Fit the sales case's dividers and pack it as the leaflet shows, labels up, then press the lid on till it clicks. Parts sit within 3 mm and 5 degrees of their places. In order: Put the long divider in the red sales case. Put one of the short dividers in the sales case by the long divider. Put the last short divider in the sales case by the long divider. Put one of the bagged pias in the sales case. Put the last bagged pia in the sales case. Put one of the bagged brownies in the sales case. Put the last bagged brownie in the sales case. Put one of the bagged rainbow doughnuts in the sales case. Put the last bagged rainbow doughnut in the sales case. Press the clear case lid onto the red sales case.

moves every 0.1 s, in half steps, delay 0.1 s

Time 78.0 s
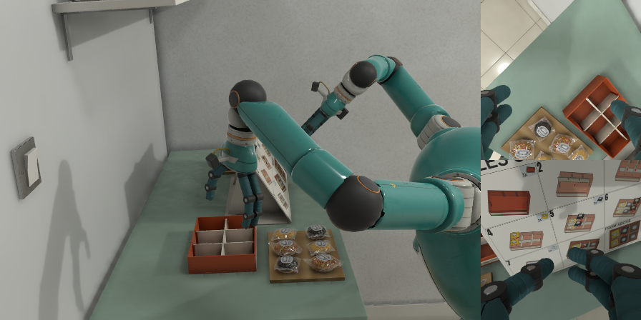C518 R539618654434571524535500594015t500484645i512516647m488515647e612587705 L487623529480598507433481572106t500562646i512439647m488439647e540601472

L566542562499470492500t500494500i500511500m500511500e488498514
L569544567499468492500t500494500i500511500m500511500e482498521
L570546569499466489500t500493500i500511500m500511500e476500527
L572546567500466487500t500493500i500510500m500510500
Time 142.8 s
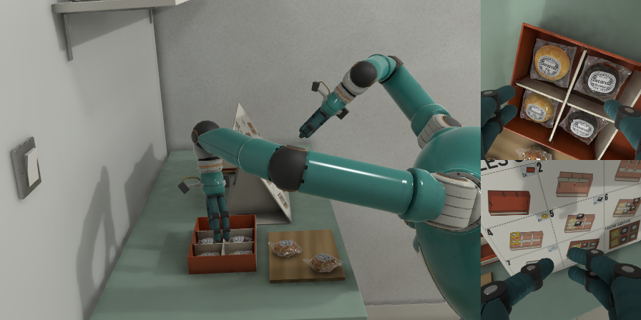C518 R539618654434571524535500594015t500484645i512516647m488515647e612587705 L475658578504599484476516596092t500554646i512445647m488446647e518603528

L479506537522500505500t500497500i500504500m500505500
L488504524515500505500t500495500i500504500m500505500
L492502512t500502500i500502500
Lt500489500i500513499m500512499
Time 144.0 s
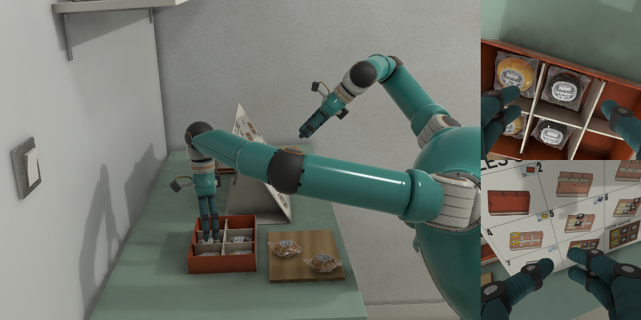C518 R539618654434571524535500594015t500484645i512516647m488515647e612587705 L469659584500600495480505598088t500553645i512448647m488448647e518605531

L489494448473522498500
L489492448474522496500
L492496454476520498500
L493514468483512498500
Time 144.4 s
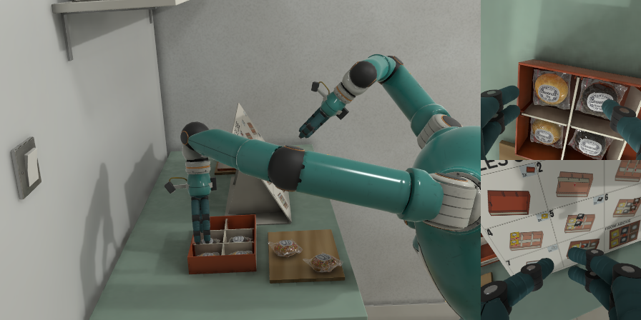C518 R539618654434571524535500594015t500484645i512516647m488515647e612587705 L467657573501597477496523597090t500554645i512447647m488447646e518604533

L496532483490506499500
L498540493
L500532500
L505518507
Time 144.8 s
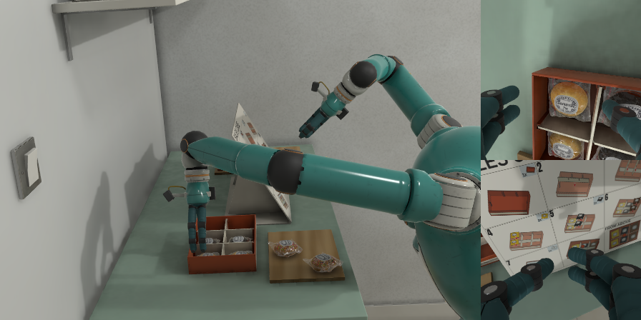C518 R539618654434571524535500594015t500484645i512516647m488515647e612587705 L466662568500595469502531595090t500554645i512447647m488447646e518606533

L505504512
L505486510
L502472504t500495500i500504500m500505500
L502466510506500500500t500494500
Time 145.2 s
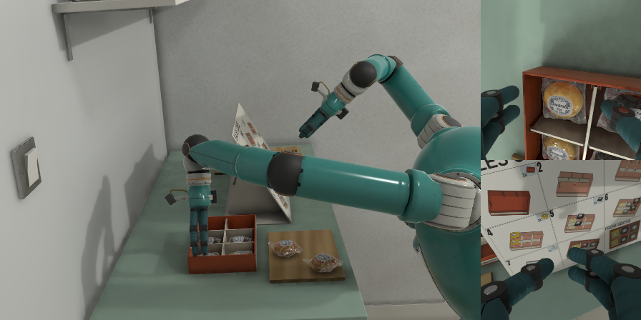C518 R539618654434571524535500594015t500484645i512516647m488515647e612587705 L466663570499595469502531595089t500553645i512447647m488447646e518607533

L504468522513500500500t500495500i500505500m500505500
L507482541524500500500i500505500m500505500
L508498555530500499500i500505500m500505500
L508508555530500499500t500499500i500504500
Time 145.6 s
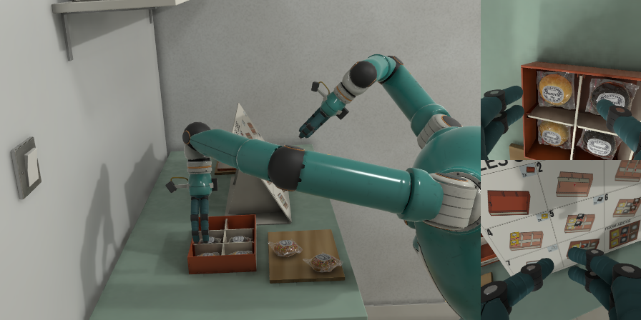C518 R539618654434571524535500594015t500484645i512516647m488515647e612587705 L467657575499598478502522598079t500548645i512452647m488452646e518604533

L506508548527500499500t500498500
L505506534520500499500t500499500m500502500
L503504521513500500500t500492500i500507500m500508500
L502500510507500501500t500498500i500502500m500502500
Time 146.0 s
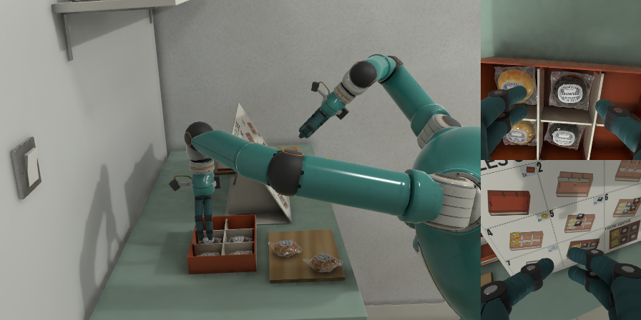C518 R539618654434571524535500594015t500484645i512516647m488515647e612587705 L469659586500600497502503600074t500547645i512456647m488456646e518606531

Lt500491500i500507500m500506500
L500500500t500502500i500497500m500496500
hold
hold
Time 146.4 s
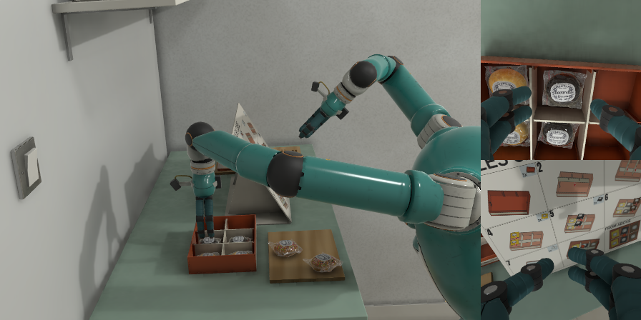C518 R539618654434571524535500594015t500484645i512516647m488515647e612587705 L469659587500600500502500600063t500540646i512460647m488461647e518607530

hold
L502500494496500499500t500505500i500495500m500495500
L503498487493500499500t500513500i500487500m500487500
L504494477486500501500t500520500i500480500m500480500
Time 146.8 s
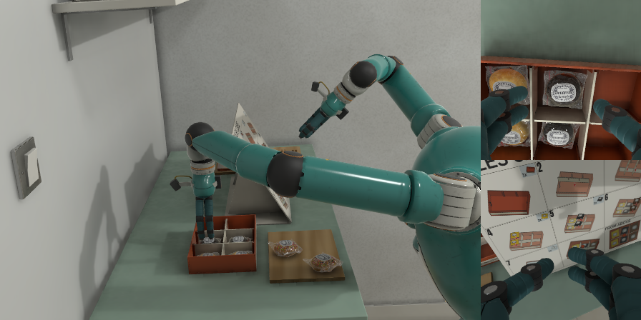C518 R539618654434571524535500594015t500484645i512516647m488515647e612587705 L469659587500600499502501600072t500545646i512456647m488456647e518607530

L506492468480500501500t500525500i500475500m500477501
L509492465479500500500t500517501i500484501m500480500e503480505
L506494466480500499500i500488499
L505494473484500500500t500505499
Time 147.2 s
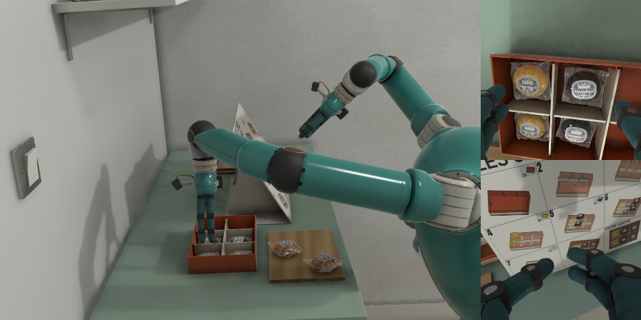C518 R539618654434571524535500594015t500484645i512516647m488515647e612587705 L471658580500599486502514599123t500570646i512430647m488431647e518604531

L504498483489500501500t500503499
L502498491
L500502497
L500510500498500499500
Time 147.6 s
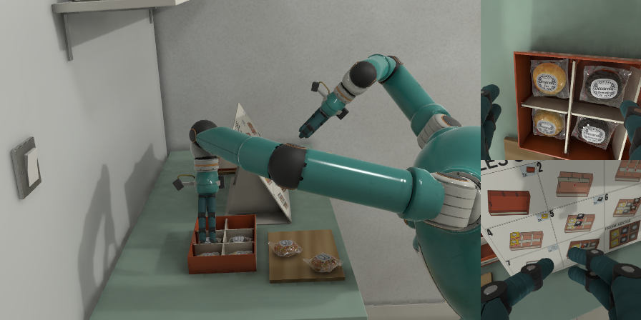C518 R539618654434571524535500594015t500484645i512516647m488515647e612586705 L471657576499598478502522598126t500575646i512426647m488426647e519602530

L502522501
L500532500
L498536499
L498528496
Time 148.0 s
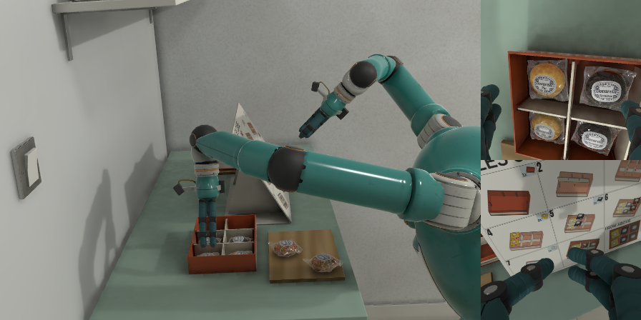C518 R539618654434571524535500594015t500484645i512516647m488515647e612586705 L471661576500597477502523597126t500575645i512426647m488426647e518604530

L497514492
L497502492
L497490495
L498472496
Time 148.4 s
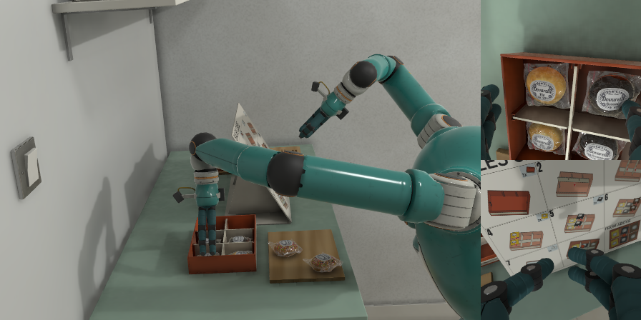C518 R539618654434571524535500594015t500484645i512516647m488515647e612586705 L471664575500598478502522598126t500576645i512426647m488426647e518606529

L497460500502500501500t500494501i500504500m500505500
L496470520511500499500t500487500i500512500m500512500
L494488540520500499500i500512500
L494504550524500500500t500490499i500511499m500510499
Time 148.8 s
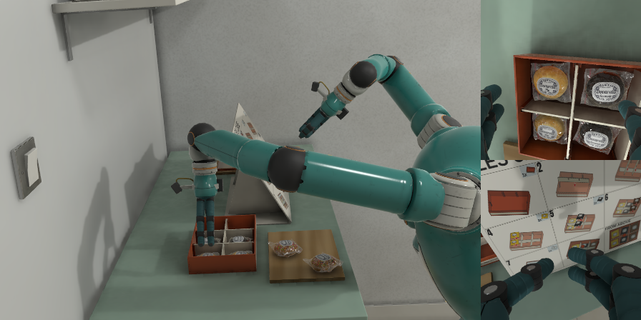C518 R539618654434571524535500594015t500484645i512516647m488515647e612586705 L470658576500598481502519598122t500570646i512431647m488431647e518603529

L494508547524500500500t500493499i500511499m500510499
L497506534518500500500t500494500i500512500m500511500
L497504521511500499500t500494500i500513500m500512500
L498502511506500500500t500494500i500506500m500511500
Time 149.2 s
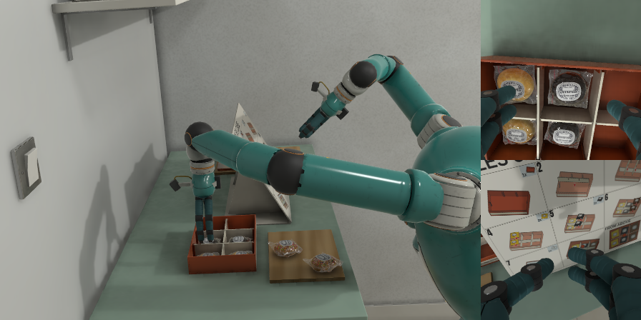C518 R539618654434571524535500594015t500484645i512516647m488515647e612586705 L469659586501600497502503600096t500559645i512446646m488445647e518606531

Lt500493500i500505500m500504500
Lt500492500i500504500m500505500
Li500501500m500501500
Lt500494501i500508500m500509500
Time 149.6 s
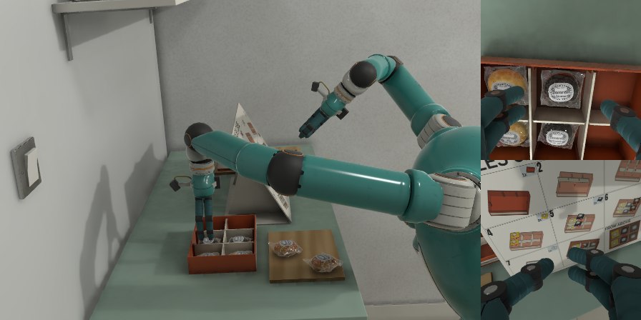C518 R539618654434571524535500594015t500484645i512516647m488515647e612586705 L469660587501600500502500600081t500551645i512453646m488453647e518606531

Lt500499500i500502500m500501500
Lt500497500i500502500m500501500
L500500500502498501500t500491500i500507500m500507500
L500500500502496501500t500489500i500512500m500512500
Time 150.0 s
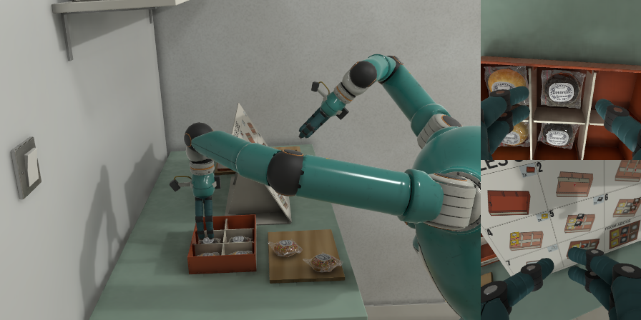C518 R539618654434571524535500594015t500484645i512516647m488515647e612586705 L469660587501600500502500600072t500547646i512458646m488457647e518606531

L500502500500492500500t500489500i500512500m500512500
L499504502500488500500t500488500i500512500m500512500
L499506502500484500500t500488500i500512500m500512500
L499504502500482500500t500488500i500512500m500512500
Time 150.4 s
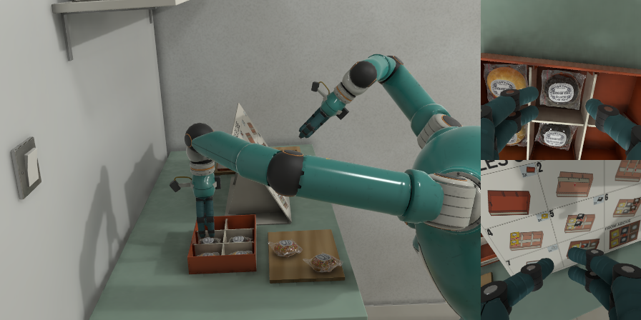C518 R539618654434571524535500594015t500484645i512516647m488515647e612586705 L469660587500600500496500600048t500534646i512469647m488469647e518606531

L499504502500486500500t500491499i500505500m500503499
L499502502502490501500t500487496i500509498m500510497
Lt500496500i500504500m500504500
L500500500500498500500t500493498i500506499m500506499
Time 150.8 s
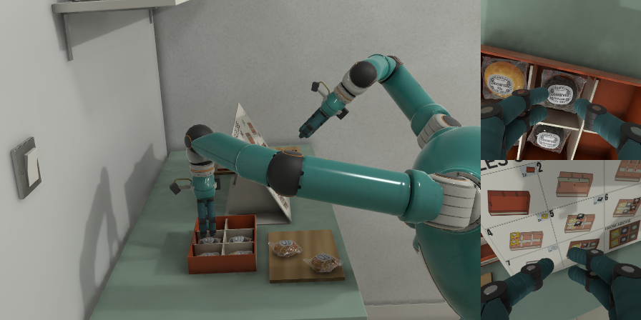C518 R539618654434571524535500594015t500484645i512516647m488515647e612586705 L469661588500600500486500599025t500521645i512479646m488479646e518607531

L500506500t500484494i500513496m500513496
L500516500t500497499i500503499m500502499
L500522500t500492497i500507498m500507498
L500522500t500510505i500493503m500493503
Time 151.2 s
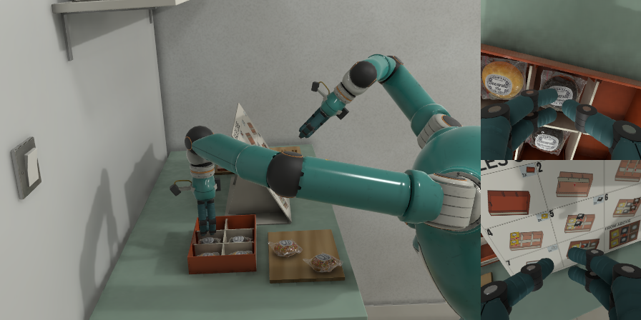C518 R539618654434571524535500594015t500484645i512516647m488515647e612586705 L469662588500600500485500599001t500508641i512490644m488490643e518607531

L500518500
L499512502
L498508499500506500500t500504501
L498504499500516500500
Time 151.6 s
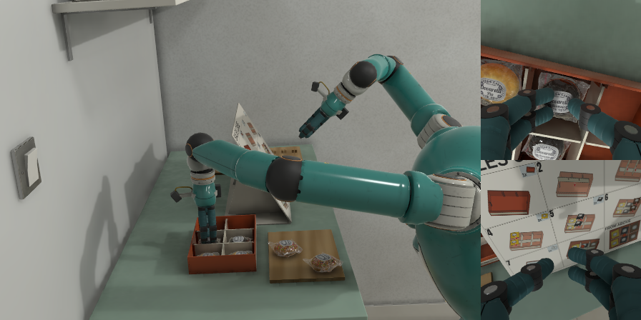C518 R539618654434571524535500594015t500484645i512516647m488515647e612586705 L469666588500600500485500599016t500517645i512484646m488484646e517609530

L500502497500522500500i500498500
L501502498499524502500m500498501
L501502498499524502500t500501500
L498502499500524500500
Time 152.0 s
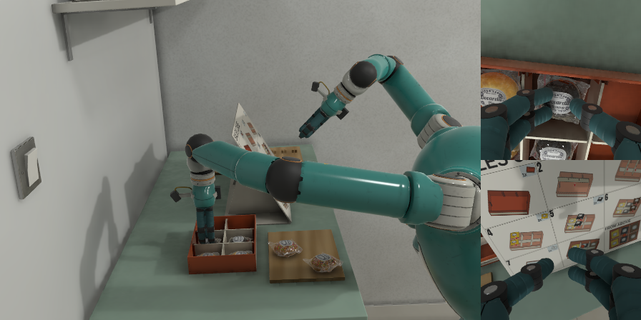C518 R539618654434571524535500594015t500484645i512516647m488515647e612586705 L469666587499600500499500600018t500518645i512483646m488483646e517610530

L498502499500518500500i500498501
Lt500502501i500497501m500497501
L500494500t500506501i500494501m500494501
L501486498m500493500
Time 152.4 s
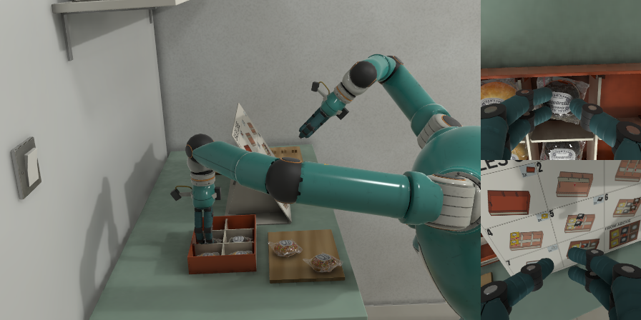C518 R539618654434571524535500594015t500484645i512516647m488515647e612586705 L468667587499600500512500599019t500518645i512482647m488483647e517610530

L504480498t500504500i500496500
L510476498t500500499i500500499m500498500
L517478499m500501500
L521484500t500499500i500501500m500502500
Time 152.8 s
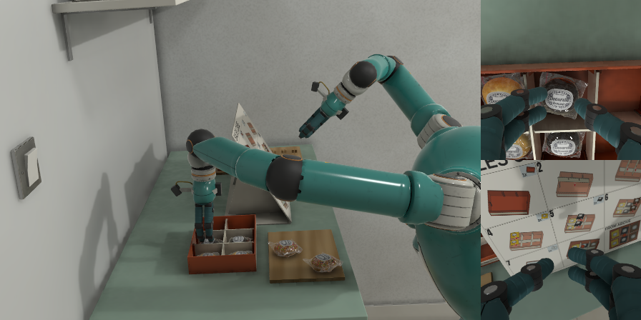C518 R539618654434571524535500594015t500484645i512516647m488515647e612586705 L469663587499600500511500599029t500523646i512478647m488477647e517608529

L517490499
hold
hold
Lt500501500
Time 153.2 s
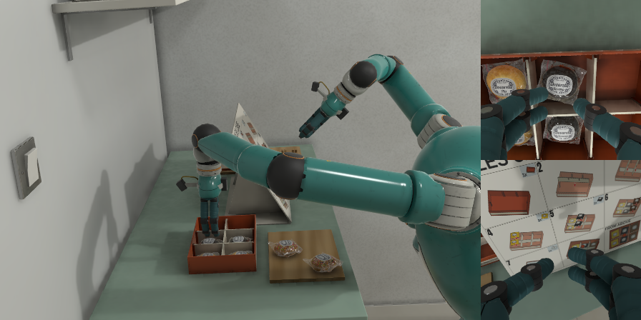C518 R539618654434571524535500594015t500484645i512516647m488515647e612586705 L473660587499600500511500599027t500522646i512478647m488478647e518606526

L500500497497502500500t500509500i500491500m500491500
L499498492492504501500t500517500i500483500m500483500
L497496485487508502500t500521500i500479500m500479500
L496494478480514504500
L494492471476518506500
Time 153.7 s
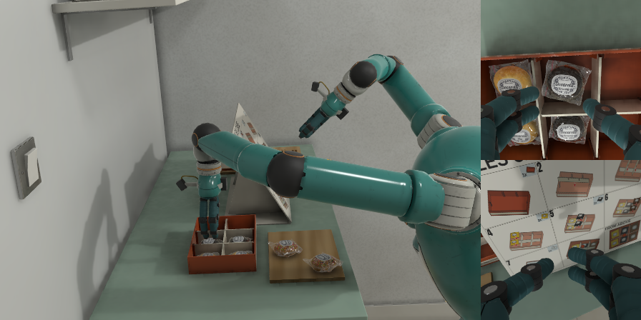C518 R539618654434571524535500594015t500484645i512516647m488515647e612586705 L472660585498600495515505599054t500536646i512465647m488465647e518606528

L496492468474518506500
L496492465471518506500
L496492468471518506500
L497502473476516506500
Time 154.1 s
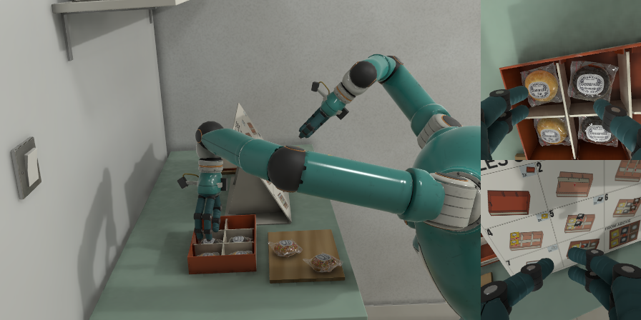C518 R539618654434571524535500594015t500484645i512516647m488515647e612586705 L471658577492597477527525593071t500545646i512457647m488457647e518603530

L499516480483512504500
L499530489
L497536497497502500500
L495530503e499508507
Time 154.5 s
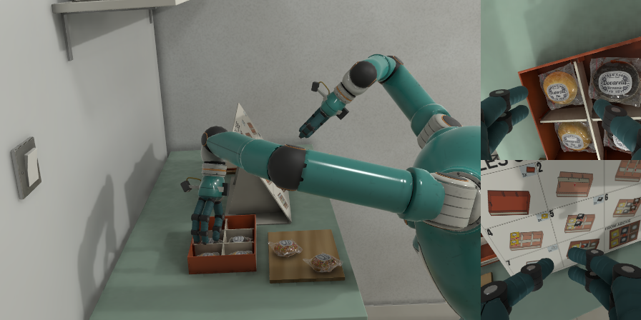C518 R539618654434571524535500594015t500484645i512516647m488515647e612586705 L471661573486593466534537586071t500545646i512457647m488457647e518603530

L493514508
L496500507
L496488505
L496472505
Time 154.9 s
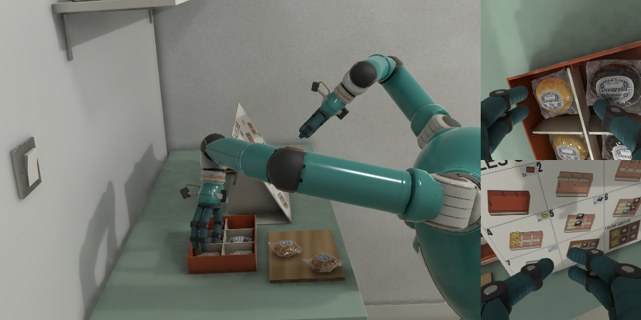C518 R539618654434571524535500594015t500484645i512516647m488515647e612587705 L470664574487593465535537586071t500544646i512457647m488457647e518604532

L498458506503500500500t500501500
L498468517512500495500
L499488526522500490500
L498502533529500488500
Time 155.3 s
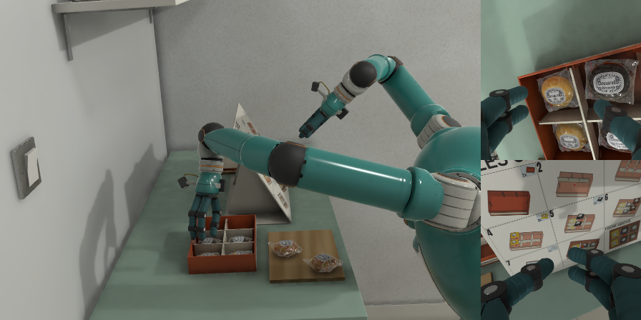C518 R539618654434571524535500594015t500484645i512516647m488515647e612587705 L469657576488594469535533588071t500545646i512457647m488457647e519602533

L497506537532500488500
L498506536530500489500
L501506530526500491500
L499504520518500494500
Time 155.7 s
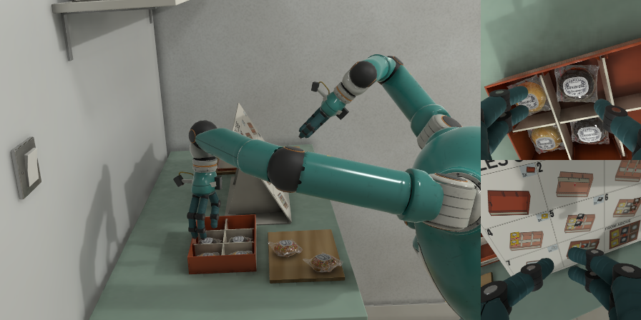C518 R539618654434571524535500594015t500484645i512516647m488515647e612587705 L469659584497599490537510592071t500545646i512457647m488457647e518605532

L500504513511500496500
L499502507505500497500
hold
hold
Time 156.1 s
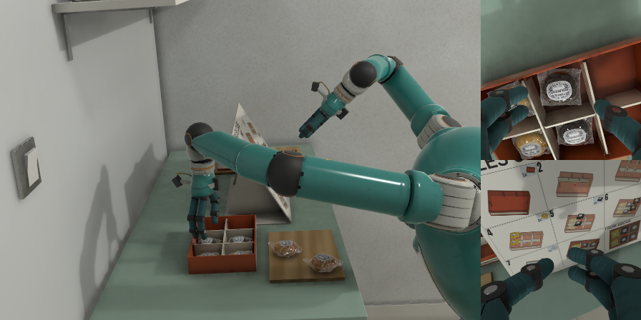C518 R539618654434571524535500594015t500484645i512516647m488515647e612587705 L469659587501600500537500593071t500545646i512457647m488457647e518607531

hold
L499504502502500501500t500492500i500508500m500508500
L495508503500500503500t500488500i500512500m500512500
Lt500488500i500512500m500512500
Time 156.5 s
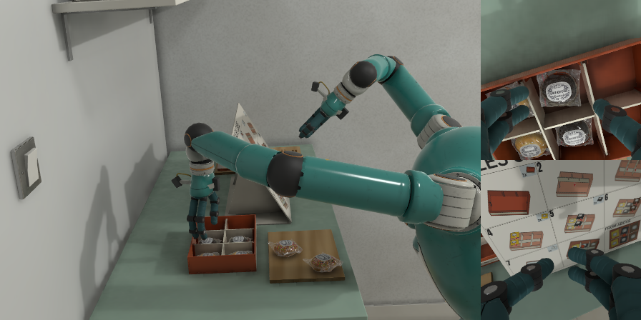C518 R539618654434571524535500594015t500484645i512516647m488515647e612587705 L469660588500600500537500593065t500542646i512460647m488460647e518607531

L499504502t500488500i500512500m500512500
L500510500t500488500i500512500m500512500
L500520500t500488500i500513500m500513500
L500522500t500496499i500503499m500503499
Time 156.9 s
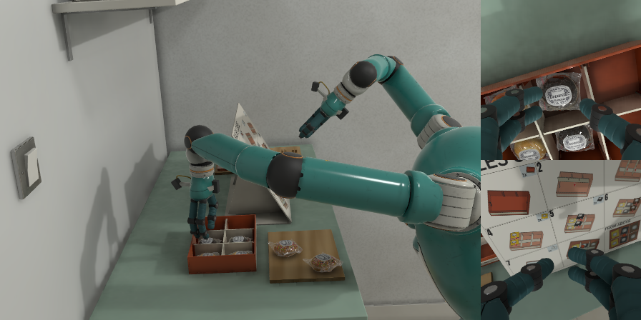C518 R539618654434571524535500594015t500484645i512516647m488515647e612587705 L468662588500600500537500593036t500527646i512474647m488474647e518608532

L500520500t500485495i500512496m500512496
L500516500t500497499i500503499m500503499
L500512500500498500500t500486495i500512497m500512497
L501508498500490500500t500502503i500499502m500499502
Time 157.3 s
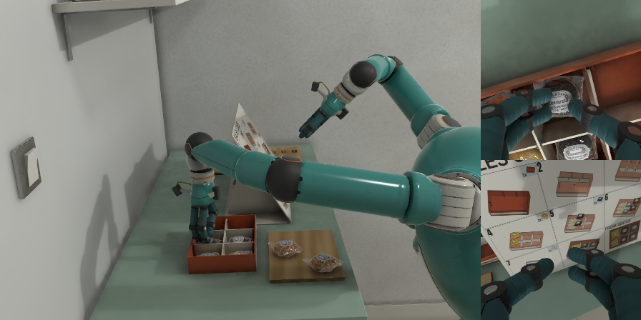C518 R539618654434571524535500594015t500484645i512516647m488515647e612587705 L468666588500600500537500593017t500517643i512483645m488483645e517610531

L503504500500480500500t500495499i500504499m500504499
L504500501501476498500t500493498i500506499m500506499
L504500501501476498500t500495498i500504499m500504499
L503500500500484500500t500499500i500501500m500501500
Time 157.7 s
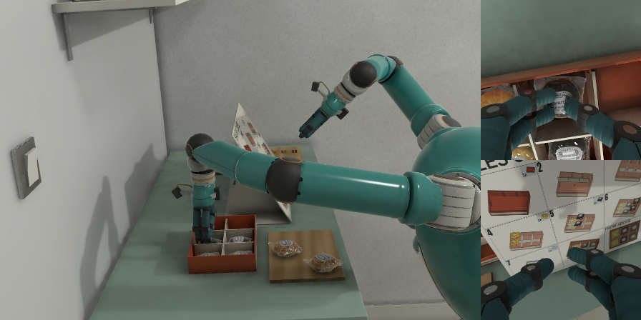C518 R539618654434571524535500594015t500484645i512516647m488515647e612587705 L469666588500600500523500597005t500510642i512489644m488488644e517610531

Lt500503502i500498501m500499501
L500492500t500505502i500496501m500497501
L501484498t500508503i500493502m500494502
L507476498t500510502i500491502m500492501
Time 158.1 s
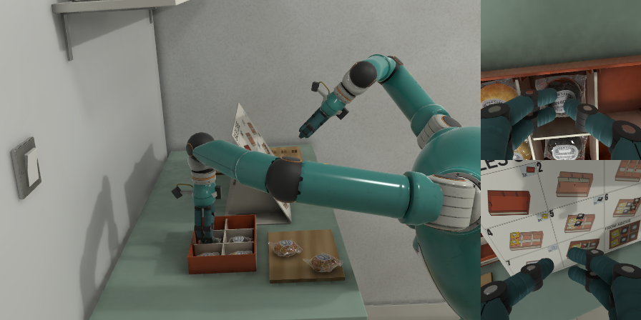C518 R539618654434571524535500594015t500484645i512516647m488515647e612587705 L469665588500600500519500598008t500512643i512487645m488487645e517609530

L513474498m500493501
L518480497t500505501
L520488496
L513494498
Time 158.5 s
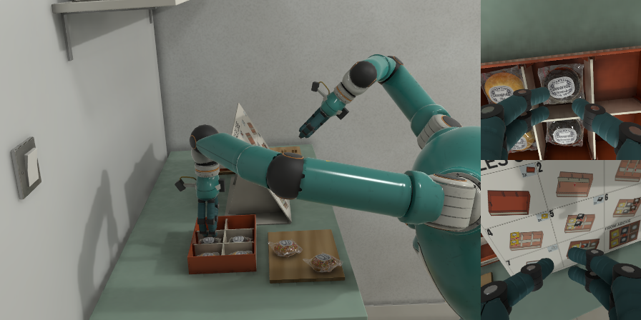C518 R539618654434571524535500594015t500484645i512516647m488515647e612587705 L472661587500600500519500598024t500521645i512480646m488480646e517607528

hold
hold
hold
L499500502500504500500t500508500i500492500m500492500
L496500502499510502500t500517500i500483500m500483500
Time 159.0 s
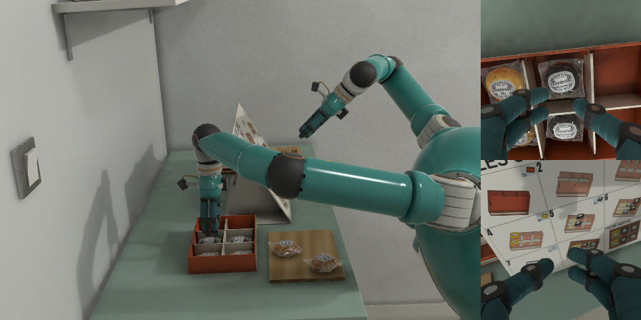C518 R539618654434571524535500594015t500484645i512516647m488515647e612587705 L473660587500600500519500598025t500522646i512479647m488479646e518606527

L495498503496516505500t500522500i500478500m500478500
L493498505495522506500
L492496506493528508500
L490496505492534509500
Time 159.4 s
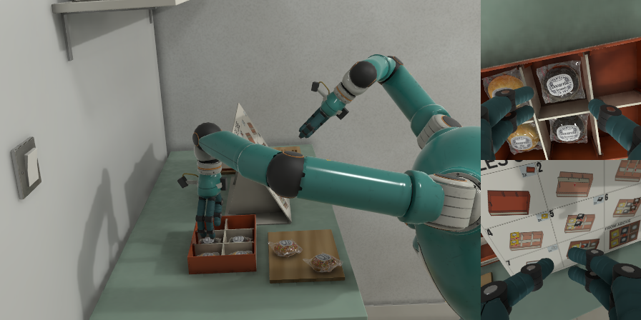C518 R539618654434571524535500594015t500484645i512516647m488515647e612587705 L472660588497600498530503595064t500541646i512460647m488460647e518606528

L490496505492536509500i500498500
L491498508492536509500
L491498508492534509500
L490498505492534509500
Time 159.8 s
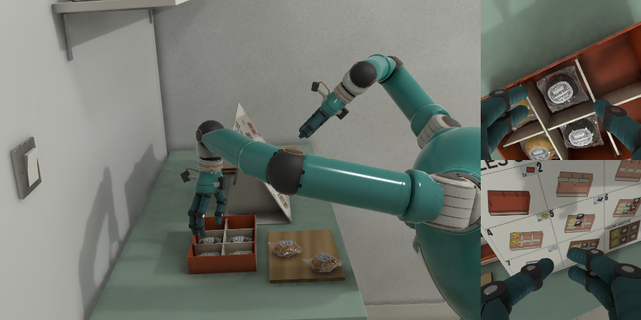C518 R539618654434571524535500594015t500484645i512516647m488515647e612587705 L470659589490599494553510584071t500545646i512456647m488457646e518605531

L490496505492536509500
L490496505492536509500
L491496508492534509500e503490503
L489496506493534508500
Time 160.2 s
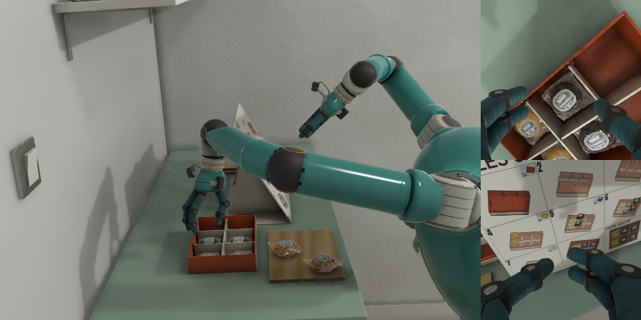C518 R539618654434571524535500594015t500484645i512516647m488515647e612587705 L468658590481598492572519566071t500545646i512456647m488457646e518605531

L492496506493536508500
L490498505492536509500
L490498505492534509500
L490496505492534509500
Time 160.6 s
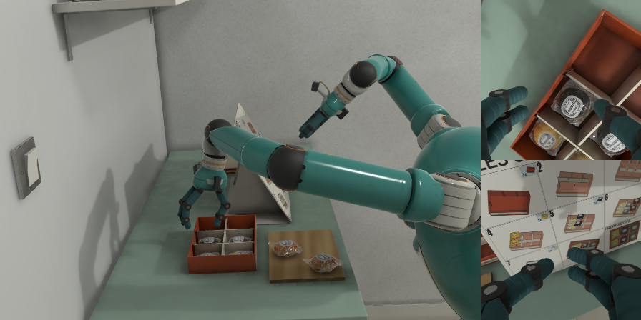C518 R539618654434571524535500594015t500484645i512516647m488515647e612587705 L465658591474596493586527544071t500545646i512456647m488457646e519603531

L490496505492534509500
L490498505492534509500
L492502506493532508500
L492508503495524506500
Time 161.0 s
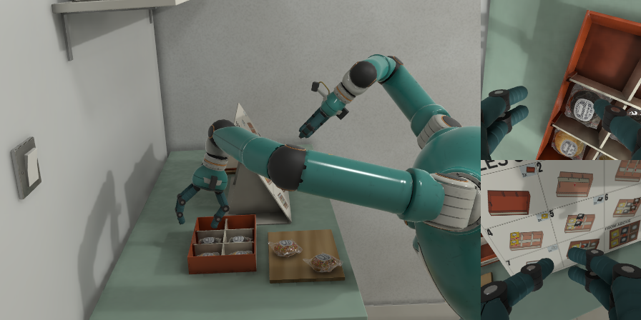C518 R539618654434571524535500594015t500484645i512516647m488515647e612587705 L463657593466594495592534519071t500545646i512456647m488457646e519603530

L496524502497514503500
L497538500
L497536497
L500524494500500500500
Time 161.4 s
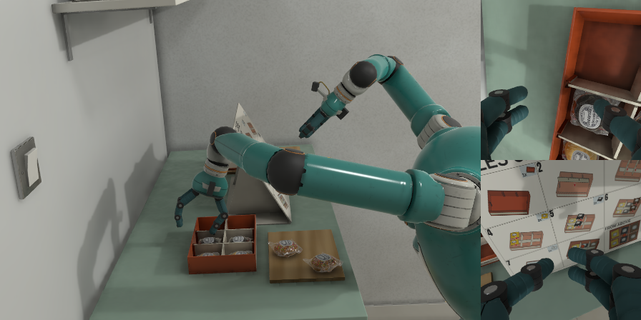C518 R539618654434571524535500594015t500484645i512516647m488515647e612587705 L462662593463593497593537507071t500545646i512456647m488457646e518605528

L498506493
L497492492
L497474495
L501462496500500497500t500501500
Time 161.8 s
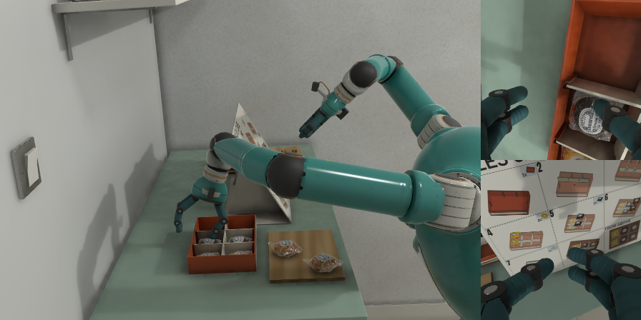C518 R539618654434571524535500594015t500484645i512516647m488515647e612587705 L461663592463593497593537507071t500544646i512456647m488457646e518606527

L508466494502500489500
L513484491503500479500
L518498489502500470500
L520506489502502464500
